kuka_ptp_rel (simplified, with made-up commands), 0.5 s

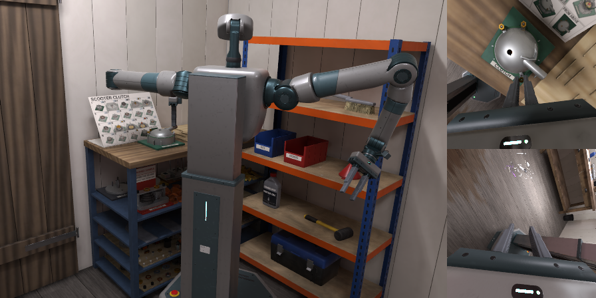R joints 12 112 -78 124 -72 62 -34, 16 -530 899, -64 30 -71, -31 74 60, 42. L joints 65 87 -67 123 -92 89 149, 418 493 983, 0 0 -100, 92 40 0, 12. Torso joints 748. Base. Camera -1478 -582 1470, 89 36 -28, 38 -92 4

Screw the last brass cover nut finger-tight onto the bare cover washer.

R: GRIP(42.6)
L: PTP_REL {A1 -2.58, A2 -0.25, A3 -1.54, A4 -0.32, A5 -2.45, A6 -3.33, A7 0.11}
L: GRIP(0.1)
